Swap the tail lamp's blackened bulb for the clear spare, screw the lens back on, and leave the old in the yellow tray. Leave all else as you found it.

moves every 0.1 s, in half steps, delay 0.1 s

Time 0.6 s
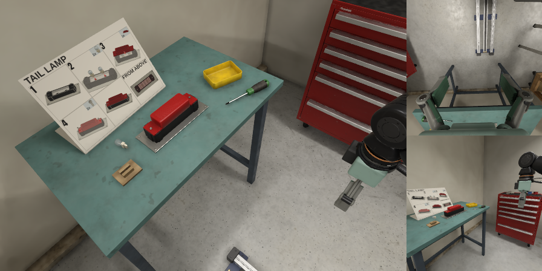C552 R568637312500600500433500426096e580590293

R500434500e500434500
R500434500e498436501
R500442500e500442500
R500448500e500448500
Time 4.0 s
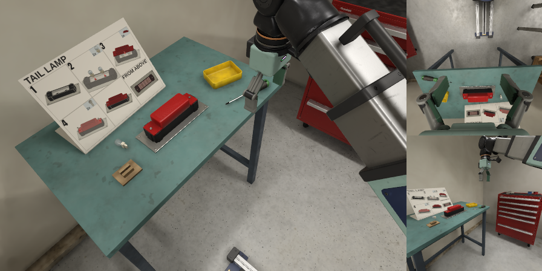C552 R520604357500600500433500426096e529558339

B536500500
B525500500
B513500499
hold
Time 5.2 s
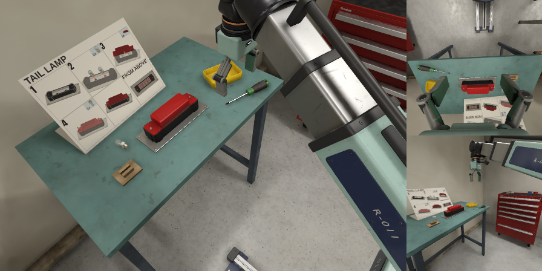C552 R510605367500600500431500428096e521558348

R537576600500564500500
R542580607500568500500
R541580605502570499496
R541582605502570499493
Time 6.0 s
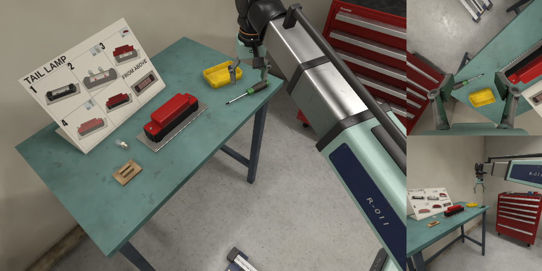C552 R523633403500600500400500501078e532581380

R541582605500568500500
R541580605500568500496
R541580605502568499500
R541580605502570499497
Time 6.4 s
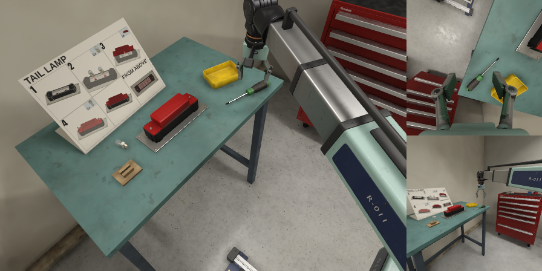C552 R530647421500600499409500541071e537593397

R541582605502570499500
R541580605502570499496
R541580605500570500500
R539576599501566502500
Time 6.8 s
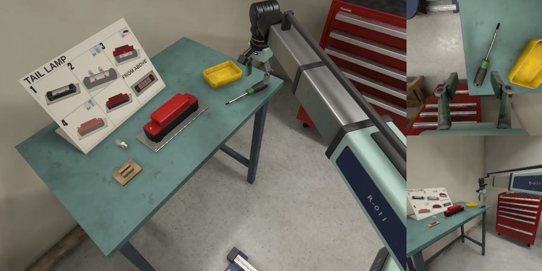C552 R537661439500600500434501575064e543605415

R528554571501546502500
R514528536
hold
hold
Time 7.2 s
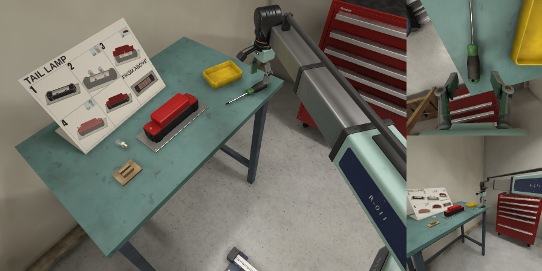C552 R541668448499600500450500587064e546611424

R500500500502500499500
hold
R499504498
R499526498
R499552498
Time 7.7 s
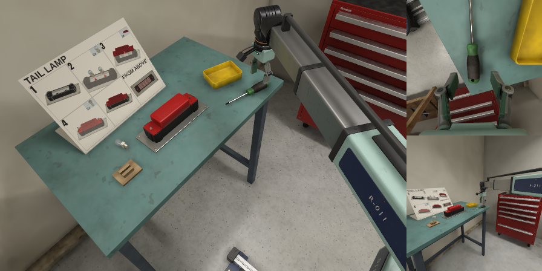C552 R541668448500600500450500587064e546612423

R499570498
R500572500
R502552499
hold
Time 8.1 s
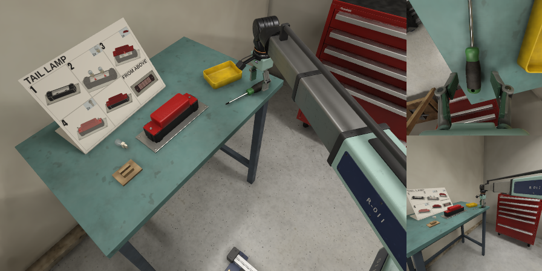C552 R541679448500600500450500587064e546622423

hold
R499500498500500500460
R499500498500500500460
R500500500500500500460
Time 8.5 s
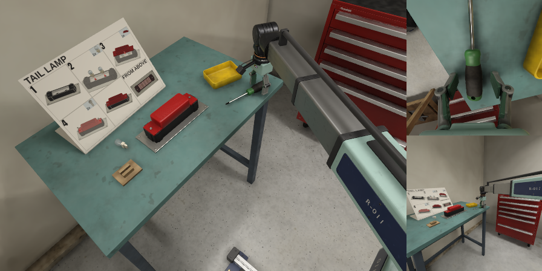C552 R541681448500600500450500587064e546623423

R500500500
R500500500500500500469
hold
hold
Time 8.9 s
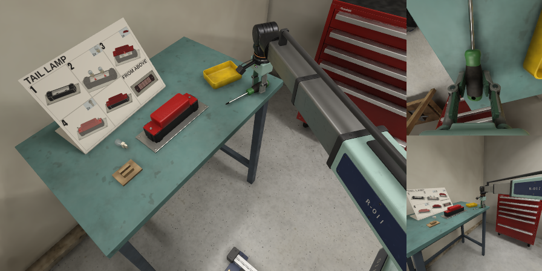C552 R541681447500600500450500587032e546623423

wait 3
R498478497500504500500
R492458488500512500500
R475458462500544500500
R455474429500580500500
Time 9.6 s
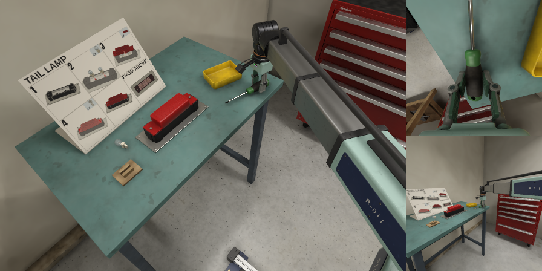C552 R540677446500600501454500589032e544618421

R439492404500606500500
R433500396500614500500
R442508409498602501500
R454516427498582501500
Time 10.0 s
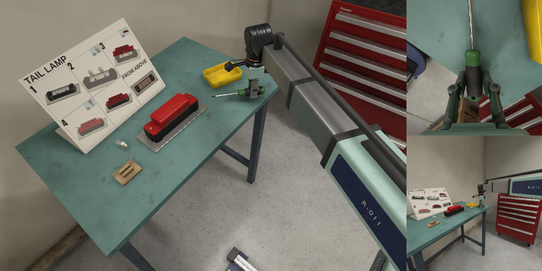C552 R530675431501600501512499599032e535618405

R473526456498552501500
R486532478
R497526495
hold
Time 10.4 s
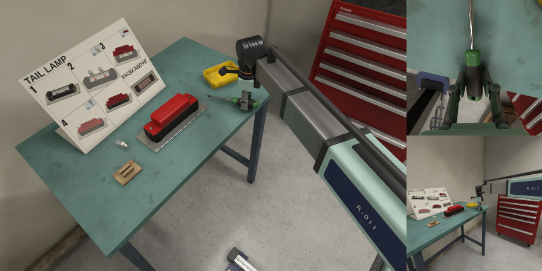C552 R525680423501600500541500591032e533622400

hold
hold
R500500500500500500524
hold
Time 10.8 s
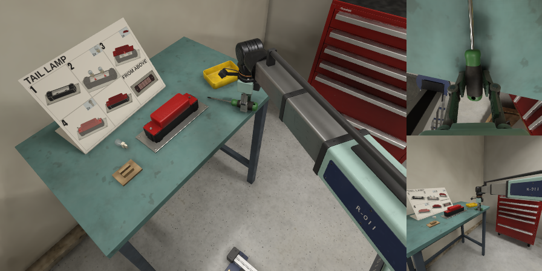C552 R525681423500600500541500591034e533622400

hold
hold
R500500500502500503500
R500496500508500516500
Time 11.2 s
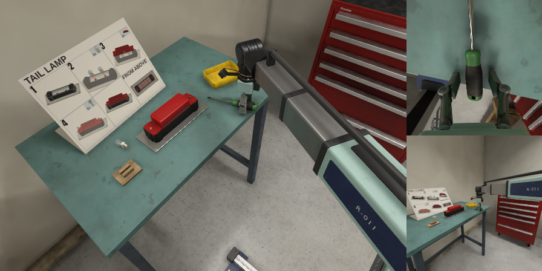C552 R525681423500600500541500591056e533622400

R502492499515500533500
R503490498521500546500
R502492499522500551500
R500494500524502551500
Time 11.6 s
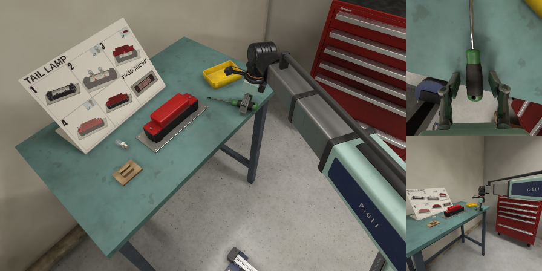C552 R525680423478597510541500591056e544623393

R500494500524502551500
R502496499524500551500
R502496499523500552500
R500498500523500552500
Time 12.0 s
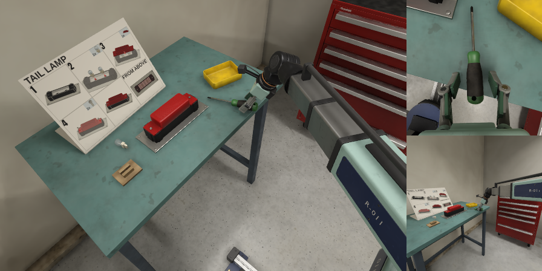C552 R525679423450584523541500591056e558628386

R503498501523500552500
R502502499524500551500
R502502499524500551500
R503504501524500551500
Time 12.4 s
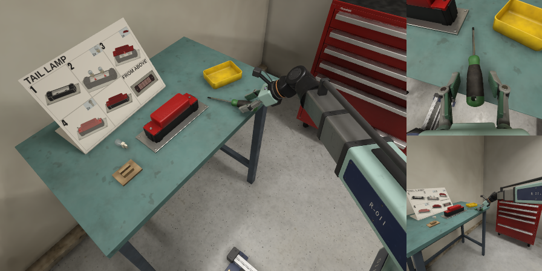C552 R525679423428561533541500591056e569639380

R504504499523500552500
R504506499523500552500
R503506498523500552500
R503508498523500552500
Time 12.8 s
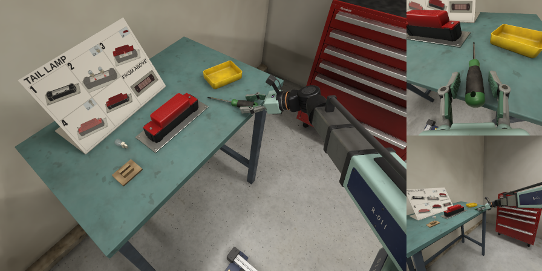C552 R526680423413531539541500591056e576654377

R504510499522500548500
R504508499515502533500
R503504501
R500500500502500506500
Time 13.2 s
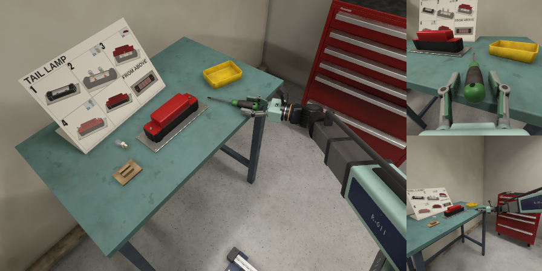C552 R527681423409508541542500591056e579667376

hold
hold
R502502499501498502500
R502502499501498502462
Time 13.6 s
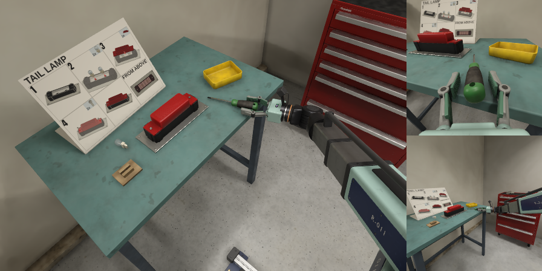C552 R527681423409507541541500591056e579668376

hold
hold
hold
hold
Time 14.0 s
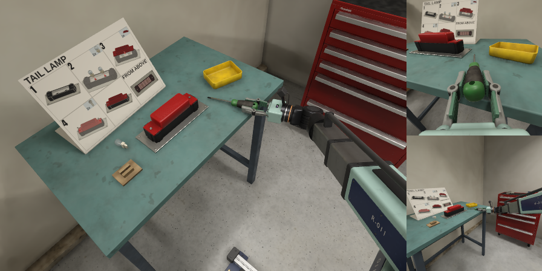C552 R527682422409506540540500591033e579668377

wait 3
R499474498
R496448501498500497500
R480422506488500486500
R460412512478500471500
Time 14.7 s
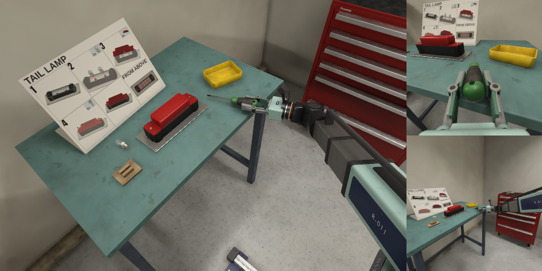C552 R526675423409509540540501592033e578660377

R441406520468502459500
R432402521464504452500
R432402524462508451500
R432400524462510451500
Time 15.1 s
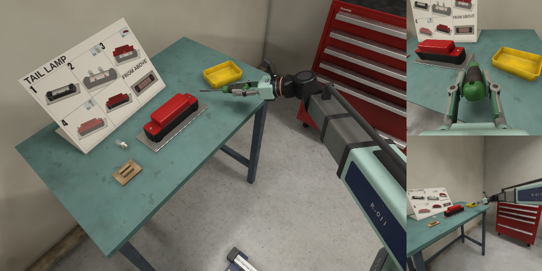C552 R515658426416541536543509590033e566631381

R430400525461510449500
R430400525463512448500
R432400524463512448500
R432400521465514447500
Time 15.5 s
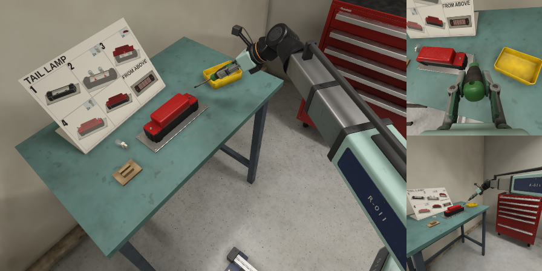C552 R503641430436572528552514585033e545602390

R432402521466516446500
R429408516466516446500
R421430504468516444500
R411456489468518444500
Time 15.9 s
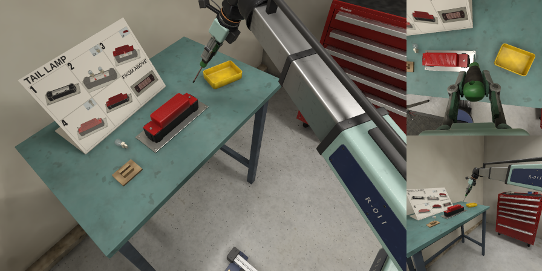C552 R491625433465592515563511577033e520578401

R402488471470518443500
R400506461472516444500
R427512467481510460500
hold
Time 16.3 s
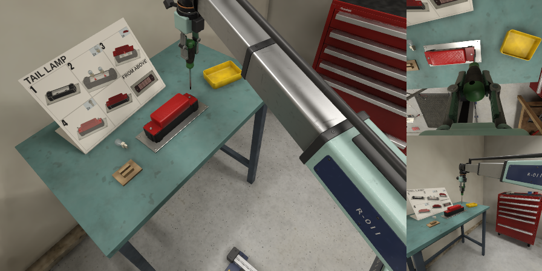C552 R474625428497600501572501569033e489573406

R491502494
hold
R497500499500500500500
hold
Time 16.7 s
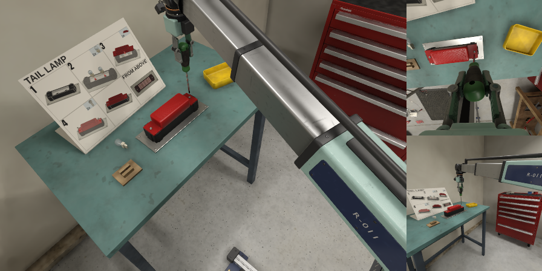C552 R473625427500600500573500569033e486573406

R500500500
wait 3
R499508503
R498518504
R498526504
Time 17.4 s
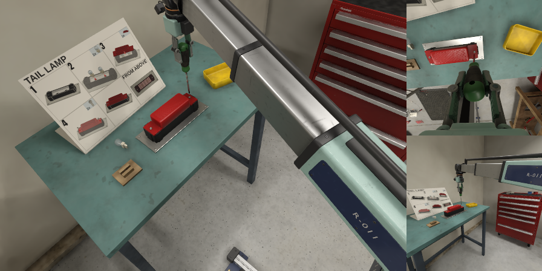C552 R473626427500600500573500569033e486574406

R498526504
R498518501
hold
R500502500
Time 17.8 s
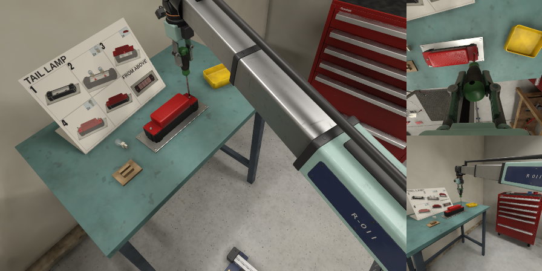C552 R473630428500600500573500569033e486577406

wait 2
R500502500
hold
R500506500
R500506500
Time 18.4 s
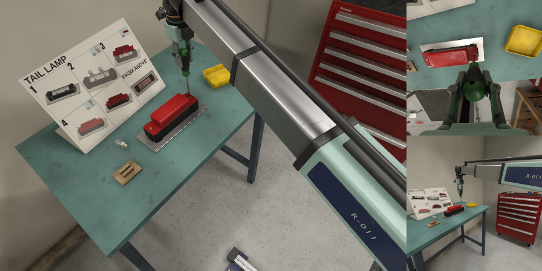C552 R473630428500600500573500569033e486578406

R500508500
R500506500499492498500
R500506500499454498500
R500508500499410498500
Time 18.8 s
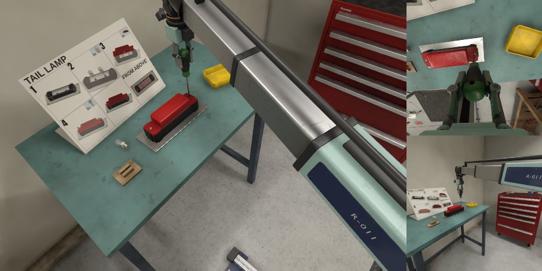C552 R473631428500600501571500570033e485578406

R500506500499376498500
R500506500499362498500
R501506502499358498500
R501506502499358498500
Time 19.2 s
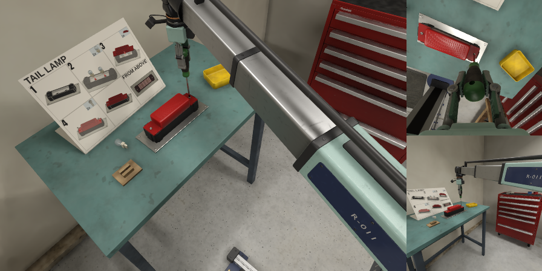C552 R473631428500600500509500600033e485578406

R501506502500358500500
R501506502500358500500
R500506500500358500500
R498506501500358500500
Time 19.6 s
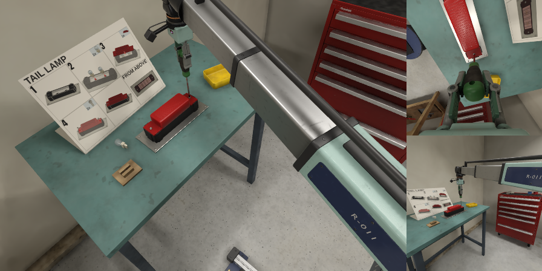C552 R473631428500600500432500573033e486578406

R498506501500358500500
R498508501500358500500
R498506501500358500500
R498506501500358500500
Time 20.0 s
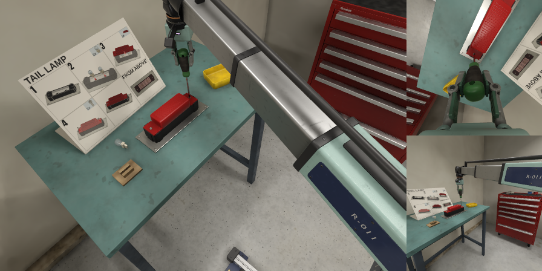C552 R473631428500600500400500499033e486578407

R498506501500358500500
R498508501500358500500
R498506501500358500500
R498506501500358500500
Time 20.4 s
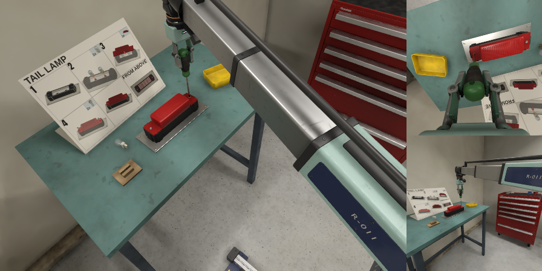C552 R473631428500600500434500425033e485578407

R498506501500358500500
R500508500500358500500
R500506500500356500500
R500506500500356500500
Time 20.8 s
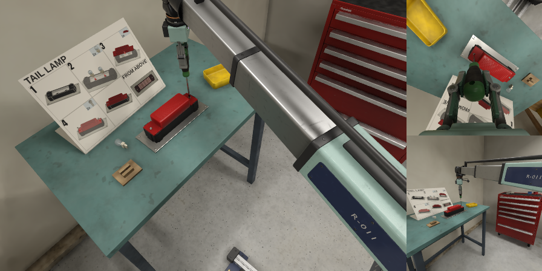C552 R473631428500600500511500401033e485578407

R500508500498358501500
R500508500498358501500
R500508500500358500500
R499506498500358500500
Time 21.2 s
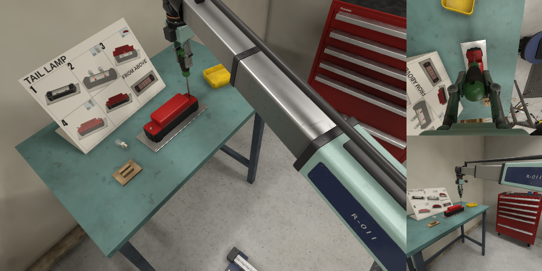C552 R473631428500600500581500442033e486578407

R498508501500358500500
R498508501499366498500
R498508501499404498500
R500508500500448500500
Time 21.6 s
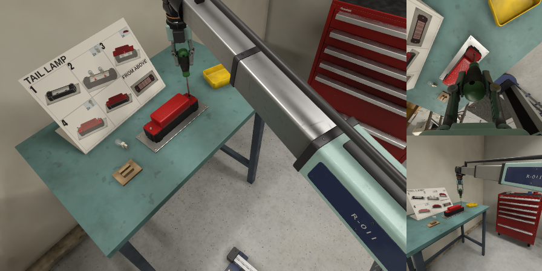C552 R473631428500600500598500519033e485578407

hold
hold
hold
R498500501
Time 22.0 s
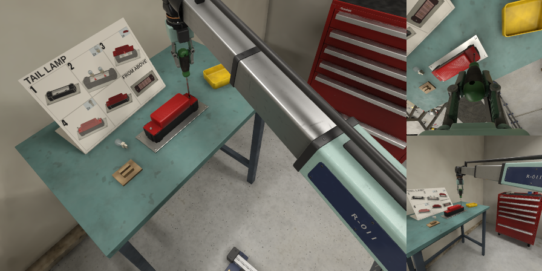C552 R473631428500600500595500532033e486578406

R498494501499508498500
R498494501499546498500
R500494500500588500500
R502498499500620500500
